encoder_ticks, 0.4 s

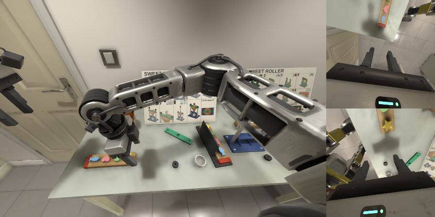R joints 93 3 -97 99 -85 95 17, 330 26 153, -4 -21 -98, 98 -19 0, 70. L joints 117 61 -99 102 -74 102 -59, 420 300 307, 0 0 -100, -98 18 0, 36. Torso joints 485. Base. Camera 122 -21 507, 74 -19 -65, -25 -97 0
3103,2078,950,3173,1083,3132,2240,70,3383,2737,923,3204,1205,3207,1379,36,485,0,0,2048

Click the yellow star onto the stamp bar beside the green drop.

done
